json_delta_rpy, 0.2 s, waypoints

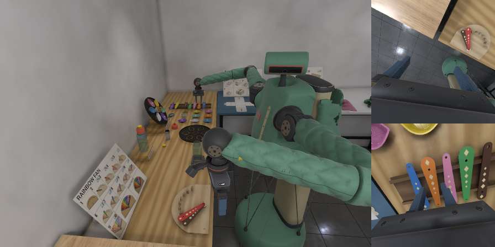R 405 -943 62, 0 0 -100, 97 -23 0, 38. L 556 613 383, 0 0 -100, 0 -100 0, 110. Base. Camera 668 1114 934, -5 -88 -47, -99 9 -7

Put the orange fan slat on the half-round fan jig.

{"right": {"position": {"x": -0.2, "y": -0.9, "z": -6.9}}, "left": {"position": {"x": -0.1, "y": -0.1, "z": 0.1}, "rotation": {"roll": -0.1, "pitch": -0.1, "yaw": 0.0}}, "base": {"forward": 0.0, "left": 0.1, "turn_left": 0.0}}
